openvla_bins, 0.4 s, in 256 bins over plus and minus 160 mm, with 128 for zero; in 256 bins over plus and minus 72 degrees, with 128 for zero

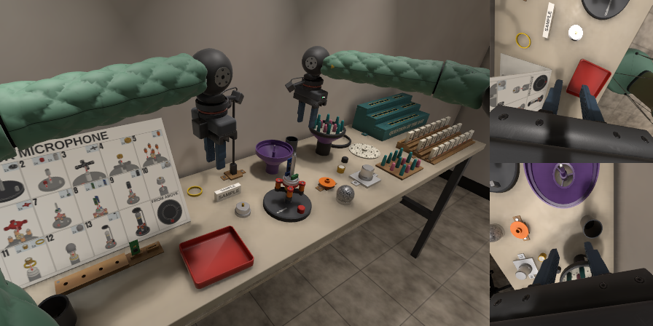R 217 -148 1021, -4 84 53, -58 -45 67, 44. L -70 -7 683, -1 83 55, 64 43 -64, 31. Camera 587, 4 -84 -54

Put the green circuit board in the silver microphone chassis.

127 128 127 128 128 128 103 43 178 103 129 56 84 71
